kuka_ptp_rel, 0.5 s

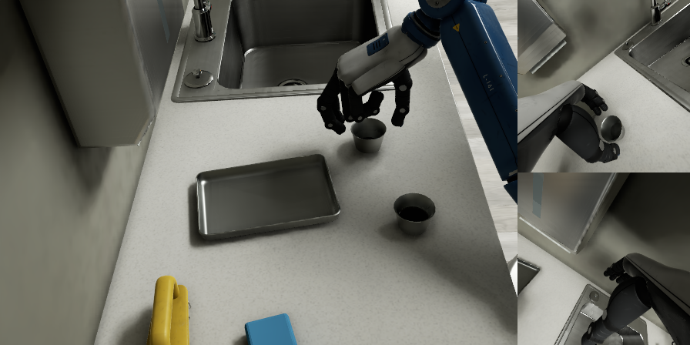R joints 75 30 -54 99 47 -98 51, 824 -124 315, 0 0 -100, 100 0 0, 136, tips 21 -15 175, 30 148 177, 6 149 178, -18 150 173, -40 147 146. L joints 33 22 -47 125 12 -106 53, 617 45 66, -1 0 -100, -100 0 1, 83, tips 21 -13 177, 34 -118 178, 9 -117 178, -14 -57 94, -31 -55 85. Torso joints 464. Camera 698 945 771, 11 -73 -67, -99 -5 -11

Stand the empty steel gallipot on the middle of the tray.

L: PTP_REL {A1 -1.53, A2 0.45, A3 -0.70, A4 -0.92, A5 -1.30, A6 2.28, A7 0.21}
L: GRIP(68.9)
L: SET_thumb({thumb_x 0.2, thumb_y -5.5, thumb_z 0.0})
L: SET_index({index_x -0.1, index_y 8.8, index_z 0.0})
L: SET_middle({middle_x -0.1, middle_y 8.7, middle_z 0.1})
